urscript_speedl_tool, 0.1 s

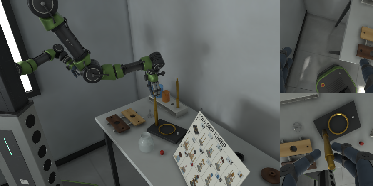R 14 719 1274, 3 100 -6, 48 -7 -88, 20, tips 0 -19 145, 12 18 147, -12 18 147. L -478 692 1554, 35 91 21, 64 -7 -76, 126, tips 0 75 145, 12 -74 147, -12 -74 147. Base. Camera 1690, -5 48 87, 100 10 0

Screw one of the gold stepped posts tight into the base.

speedl(in_tool([0.000, 0.000, 0.000, 0.00, 0.00, 0.00]), a=5) # right
rq_move(233) # right
set_thumb([0.000, 0.016, -0.001]) # right
set_index([0.000, -0.020, 0.000]) # right
set_middle([0.000, -0.020, 0.000]) # right
speedl(in_tool([0.000, 0.000, 0.000, 0.00, 0.00, 0.00]), a=5) # left
rq_move(0) # left
set_thumb([0.000, 0.000, 0.000]) # left
set_index([0.000, 0.000, 0.000]) # left
set_middle([0.000, 0.000, 0.000]) # left
set_base([0.000, 0.000, 0.00])
